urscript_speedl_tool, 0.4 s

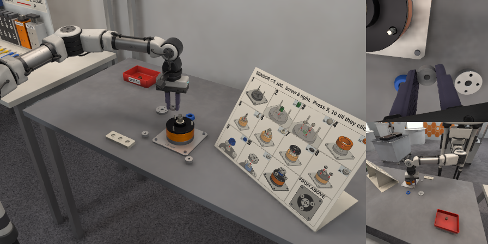R -36 619 1006, 0 100 0, -97 0 23, 24. Base. Camera 693, 0 57 82, 100 0 0

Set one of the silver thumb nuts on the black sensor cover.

speedl(in_tool([0.176, -0.048, -0.095, 0.00, 0.00, 0.00]), a=5)
rq_move(224)
set_base([0.000, 0.000, 0.000])
